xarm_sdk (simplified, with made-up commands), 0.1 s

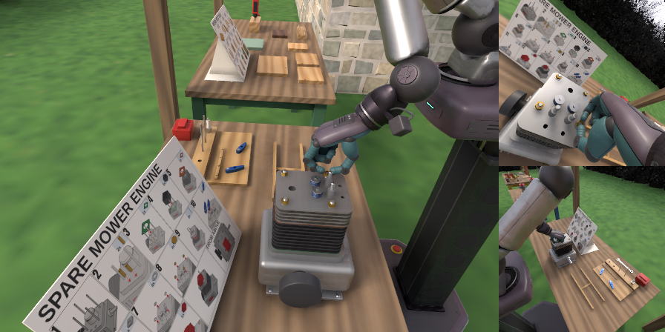R 394 240 220, 0 1 -100, 99 -14 0, 2, tips 17 34 106, 18 58 108, 7 44 71, -10 40 64, -21 39 57. Base. Camera 532 787 628, 3 -81 -59, -100 -6 3
arm.set_servo_cartesian([394.2, 240.1, 219.7, -179.8, -0.5, 81.9])
arm.set_gripper_position(14)
arm.move_thumb(17.5, 34.2, 106.2)
arm.move_index(18.3, 58.0, 107.9)
arm.move_middle(6.6, 43.7, 71.3)
arm.move_ring(-9.7, 39.9, 63.5)
arm.move_little(-21.1, 39.2, 57.2)
base.move(0.0, 0.0, 0.0)

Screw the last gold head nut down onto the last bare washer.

arm.set_servo_cartesian([393.0, 241.2, 219.1, -180.3, -0.2, 48.8])
arm.set_gripper_position(0)
arm.move_thumb(18.4, 40.7, 103.2)
arm.move_index(19.3, 52.2, 105.0)
arm.move_middle(6.6, 43.7, 68.3)
arm.move_ring(-9.7, 39.9, 60.5)
arm.move_little(-20.4, 39.1, 56.0)
base.move(0.0, 0.1, 0.0)
